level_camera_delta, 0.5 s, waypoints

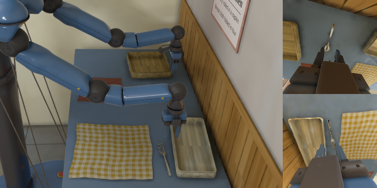R 193 1024 1187, 0 100 0, -99 0 -17, 36. L 238 1023 1726, 0 100 0, 14 0 -99, 36. Base. Camera 1201, 4 57 82, 100 -6 0

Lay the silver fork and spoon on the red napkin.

R500607500 L499609500500501500500 B500500500
